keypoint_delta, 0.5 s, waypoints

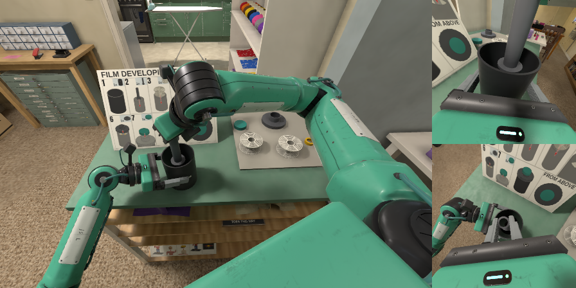R -116 316 347, -42 82 39, 67 -1 74, 23. L -117 462 353, 89 26 38, 39 1 -92, 98. Camera 1367, 0 71 70, 100 0 0

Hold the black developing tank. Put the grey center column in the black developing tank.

R500575500509499509492499490 L500500500495500511505500489
